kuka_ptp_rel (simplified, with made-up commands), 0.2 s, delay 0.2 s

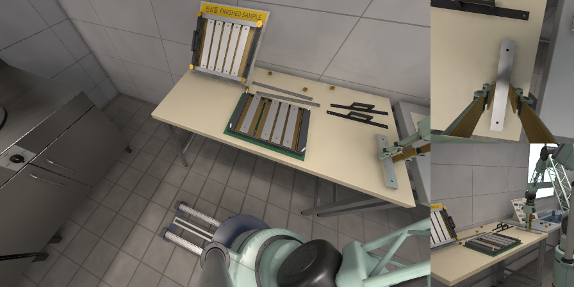R joints 32 35 114 0 30 -33, 613 -370 36, 0 -1 -100, 2 -100 1, 39. Torso joints 41. Base. Camera 42 236 634, 47 20 -86, 39 -92 0

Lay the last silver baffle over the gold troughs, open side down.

PTP_REL {A1 -0.89, A2 -1.66, A3 0.28, A4 -0.01, A5 1.40, A6 0.90}
GRIP(26.5)
